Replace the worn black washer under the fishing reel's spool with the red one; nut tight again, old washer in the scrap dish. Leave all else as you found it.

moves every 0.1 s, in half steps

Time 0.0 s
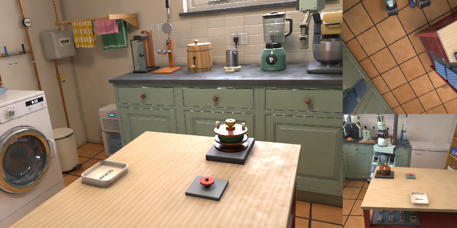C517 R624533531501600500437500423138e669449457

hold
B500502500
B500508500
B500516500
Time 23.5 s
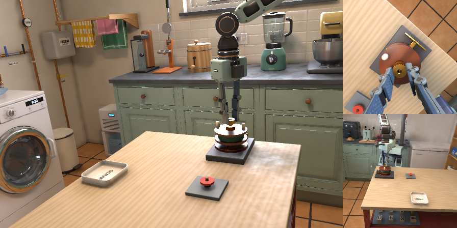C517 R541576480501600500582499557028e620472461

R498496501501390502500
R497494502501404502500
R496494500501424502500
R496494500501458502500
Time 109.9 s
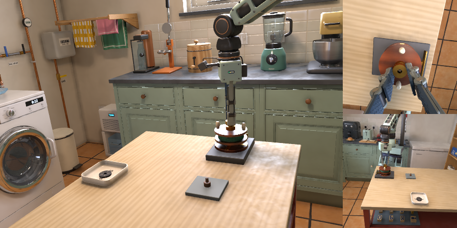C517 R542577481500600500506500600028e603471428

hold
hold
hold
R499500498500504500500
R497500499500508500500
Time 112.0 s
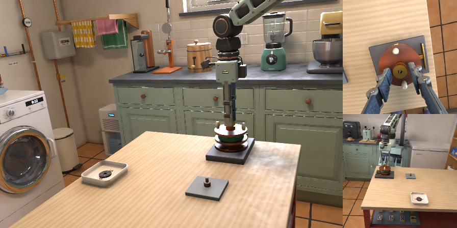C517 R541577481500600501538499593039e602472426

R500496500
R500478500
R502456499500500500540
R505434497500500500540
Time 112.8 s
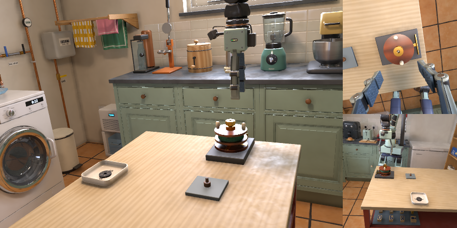C517 R549553477500600501538500593080e613462422

R537464481
R519484489
hold
hold
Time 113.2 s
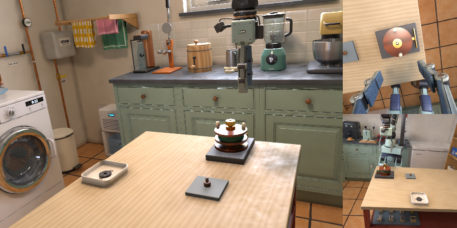C517 R553549475500600500538500593080e619458420

hold
R500500500
hold
hold
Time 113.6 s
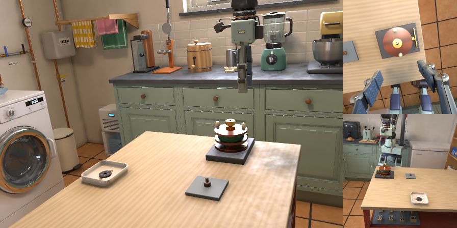C517 R553549475500600500538500593080e619458420

hold
hold
hold
hold
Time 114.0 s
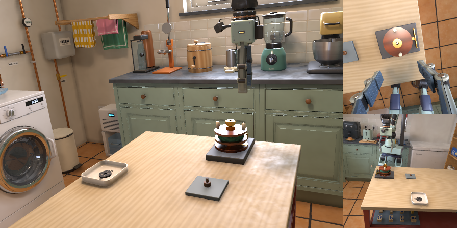C517 R553549475500600500538500593080e619458421

done
